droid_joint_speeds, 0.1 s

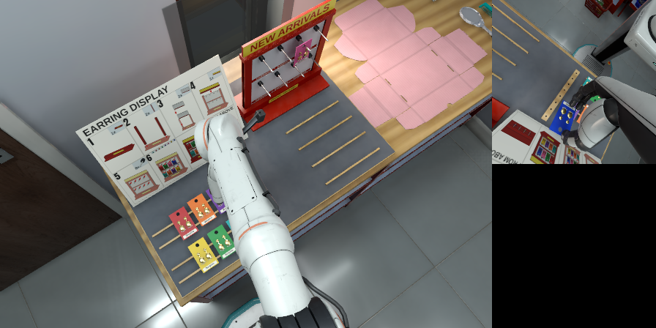R joints 15 23 97 -20 72 144, 630 -165 158, 58 1 -82, -82 -1 -58, 64, tips 21 25 177, 33 109 178, 9 113 178, -14 61 80, -31 59 72. Torso joints 573. Base. Camera 309 -17 1096, 30 -20 -93, -56 -83 0

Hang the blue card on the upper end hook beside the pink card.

[0.47, -0.05, 0.03, 0.44, -0.48, -0.39, 0.64, 0.000, 0.000, 0.000, 0.000, 0.000, 0.000, 0.000, 0.000, 0.000, 0.000, 0.000, 0.000, 0.000, 0.000, 0.000, 0.000, 0.000, 0.000, 0.00]
